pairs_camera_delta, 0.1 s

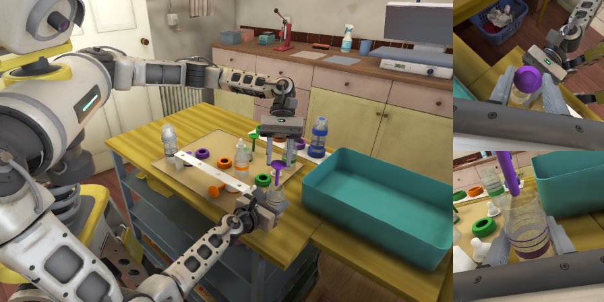R 144 140 810, 67 -23 70, 73 35 -59, 50. L 138 28 738, -12 96 -26, -98 -8 17, 39. Base. Camera 603, -2 -85 -53

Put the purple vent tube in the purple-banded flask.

R: position x=+0 y=+1 z=+1 grip=-10 | L: position x=+1 y=+24 z=+15 rotation rx=-0.4 ry=-0.1 rz=+0.1 grip=-3 | base forward=+0 left=+0 turn_left=+0.0
